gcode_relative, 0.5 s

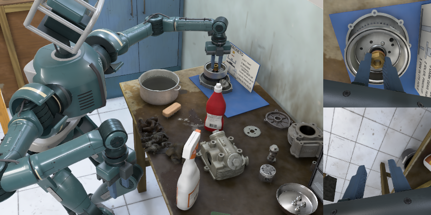R 388 -316 177, 1 0 -100, 25 97 0, 40. L 426 578 95, 0 0 -100, 89 46 0, 21. Base. Camera 762 -902 1001, -30 73 -61, 92 38 0

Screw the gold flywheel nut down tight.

T2 G91 G1 X0.7 Y-0.4 Z-0.1 A-0.1 B0.1 C-25.2 S0.0
